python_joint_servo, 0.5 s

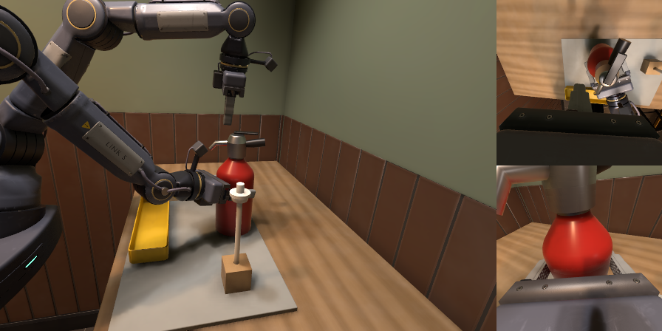R joints -49 68 -18 86 -1 -35 2, 591 242 127, 74 62 -26, 64 -77 0, 93. L joints -12 38 -13 49 -21 100 9, 558 282 292, -9 15 -98, 15 -98 -16, 0. Torso joints 553. Base. Camera 597 -402 412, 3 94 -33, 100 -1 6
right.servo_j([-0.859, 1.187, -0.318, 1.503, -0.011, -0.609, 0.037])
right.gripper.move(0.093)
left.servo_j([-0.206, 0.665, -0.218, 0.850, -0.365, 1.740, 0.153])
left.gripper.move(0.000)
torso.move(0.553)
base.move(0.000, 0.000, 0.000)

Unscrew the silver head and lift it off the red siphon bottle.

right.servo_j([-0.859, 1.186, -0.318, 1.505, -0.011, -0.610, 0.037])
right.gripper.move(0.082)
left.servo_j([-0.186, 0.647, -0.196, 1.017, -0.344, 1.628, 0.130])
